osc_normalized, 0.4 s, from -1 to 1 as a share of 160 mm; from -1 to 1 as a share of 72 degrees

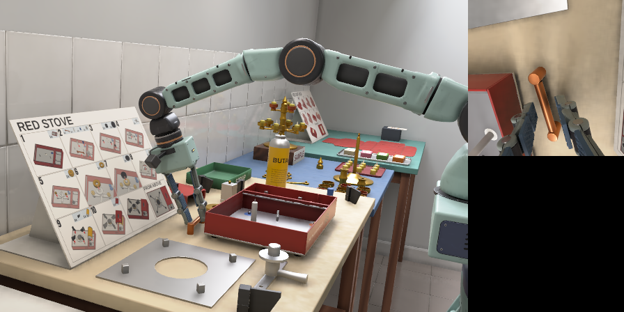R 627 -27 857, -32 -18 -93, 93 13 -34, 29. Base. Camera 118 1029 1236, 36 -91 -19, -92 -38 8

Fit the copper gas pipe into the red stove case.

[-0.008, -0.002, -0.025, 0.000, -0.003, 0.000, 0.58, 0.000, 0.000, 0.000]
